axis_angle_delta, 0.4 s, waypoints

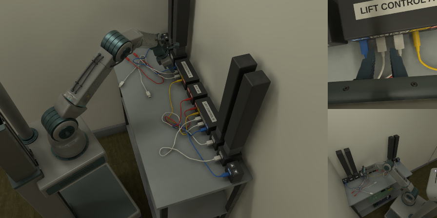R 725 126 64, 38 -15 -91, -39 -92 -1, 25. Base. Camera -1 -788 1168, 37 50 -78, 81 -59 0

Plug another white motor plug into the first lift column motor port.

position: -7.2 3.3 1.3; rotation: -0.01 0.01 -1.00 35.7; gripper: 4.5
base: 0.0 0.0 0.0
